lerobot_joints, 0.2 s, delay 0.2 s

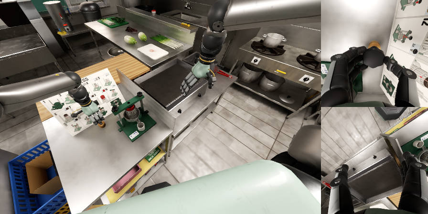R joints -41 138 42 107 -69 29 56, 514 -301 332, 0 0 -100, 0 100 0, 126, tips 0 -75 145, 23 74 147, 0 74 147, -23 74 147. L joints 91 29 -118 64 -66 12 -23, 637 282 92, 0 1 -100, 88 48 0, 46, tips 0 30 144, 23 -27 146, 0 -34 147, -23 -22 145. Torso joints 856. Base. Camera 131 -18 727, 61 -15 -78, -24 -97 0
{"right_j1.pos": -41.3, "right_j2.pos": 137.8, "right_j3.pos": 41.8, "right_j4.pos": 107.5, "right_j5.pos": -68.7, "right_j6.pos": 28.9, "right_j7.pos": 55.9, "right_grip.pos": 100, "right_thumb_x.pos": 0.0, "right_thumb_y.pos": -75.3, "right_thumb_z.pos": 145.1, "right_index_x.pos": 23.0, "right_index_y.pos": 73.6, "right_index_z.pos": 146.7, "right_middle_x.pos": 0.0, "right_middle_y.pos": 73.6, "right_middle_z.pos": 146.7, "right_ring_x.pos": -23.0, "right_ring_y.pos": 73.6, "right_ring_z.pos": 146.7, "left_j1.pos": 91.0, "left_j2.pos": 28.9, "left_j3.pos": -117.8, "left_j4.pos": 64.3, "left_j5.pos": -65.6, "left_j6.pos": 12.0, "left_j7.pos": -23.3, "left_grip.pos": 37, "left_thumb_x.pos": 0.0, "left_thumb_y.pos": 30.0, "left_thumb_z.pos": 144.2, "left_index_x.pos": 23.0, "left_index_y.pos": -27.1, "left_index_z.pos": 145.6, "left_middle_x.pos": 0.0, "left_middle_y.pos": -34.0, "left_middle_z.pos": 146.7, "left_ring_x.pos": -23.0, "left_ring_y.pos": -22.3, "left_ring_z.pos": 144.9, "t1.pos": 855.6, "forward.pos": 0.0, "left.pos": 0.0, "turn_left.pos": 0.0}

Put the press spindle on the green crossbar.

{"right_j1.pos": -41.3, "right_j2.pos": 137.9, "right_j3.pos": 41.8, "right_j4.pos": 107.5, "right_j5.pos": -68.7, "right_j6.pos": 28.9, "right_j7.pos": 55.9, "right_grip.pos": 100, "right_thumb_x.pos": 0.0, "right_thumb_y.pos": -75.3, "right_thumb_z.pos": 145.1, "right_index_x.pos": 23.0, "right_index_y.pos": 73.6, "right_index_z.pos": 146.8, "right_middle_x.pos": 0.0, "right_middle_y.pos": 73.6, "right_middle_z.pos": 146.8, "right_ring_x.pos": -23.0, "right_ring_y.pos": 73.6, "right_ring_z.pos": 146.8, "left_j1.pos": 92.1, "left_j2.pos": 29.3, "left_j3.pos": -117.4, "left_j4.pos": 65.1, "left_j5.pos": -66.8, "left_j6.pos": 12.2, "left_j7.pos": -23.1, "left_grip.pos": 25, "left_thumb_x.pos": 0.0, "left_thumb_y.pos": 6.6, "left_thumb_z.pos": 136.0, "left_index_x.pos": 23.0, "left_index_y.pos": -15.4, "left_index_z.pos": 142.7, "left_middle_x.pos": 0.0, "left_middle_y.pos": -12.0, "left_middle_z.pos": 141.6, "left_ring_x.pos": -23.0, "left_ring_y.pos": -16.9, "left_ring_z.pos": 143.5, "t1.pos": 855.6, "forward.pos": -0.1, "left.pos": -0.1, "turn_left.pos": 0.0}
